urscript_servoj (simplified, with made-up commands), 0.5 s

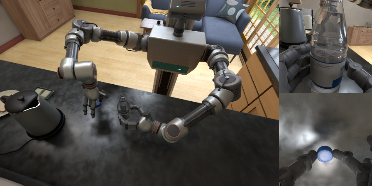R joints -54 130 55 83 -67 87 -145, 573 -353 72, 0 0 -100, 99 -15 0, 25, tips 0 -23 144, 23 78 145, 0 19 146, -23 78 145. L joints 103 3 -117 56 -146 -58 -16, 614 -181 114, -23 -97 0, -97 23 0, 53, tips 0 39 145, 23 -32 146, 0 -32 147, -23 -32 146. Torso joints 571. Camera 928 -48 677, -62 -13 -77, -25 97 4
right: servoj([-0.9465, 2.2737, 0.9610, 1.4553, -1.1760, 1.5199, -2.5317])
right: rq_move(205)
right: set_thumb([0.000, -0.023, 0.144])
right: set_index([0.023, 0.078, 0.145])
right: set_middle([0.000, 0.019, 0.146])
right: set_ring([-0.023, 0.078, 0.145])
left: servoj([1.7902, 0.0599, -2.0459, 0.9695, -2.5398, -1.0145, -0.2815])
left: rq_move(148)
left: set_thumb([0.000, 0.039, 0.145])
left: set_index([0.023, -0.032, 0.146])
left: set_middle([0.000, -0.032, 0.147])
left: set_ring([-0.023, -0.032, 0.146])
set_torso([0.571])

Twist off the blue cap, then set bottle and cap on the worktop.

right: servoj([-0.9513, 2.2850, 0.8235, 1.5046, -1.1595, 1.3643, -2.5315])
right: rq_move(235)
right: set_thumb([0.000, -0.017, 0.142])
right: set_index([0.023, 0.078, 0.144])
right: set_middle([0.000, 0.009, 0.143])
right: set_ring([-0.023, 0.077, 0.145])
left: servoj([1.7375, 0.0476, -2.0522, 0.8950, -2.5629, -1.0639, -0.2874])
left: rq_move(177)
left: set_thumb([0.000, 0.021, 0.142])
left: set_index([0.023, -0.022, 0.145])
left: set_middle([0.000, -0.022, 0.145])
left: set_ring([-0.023, -0.022, 0.145])
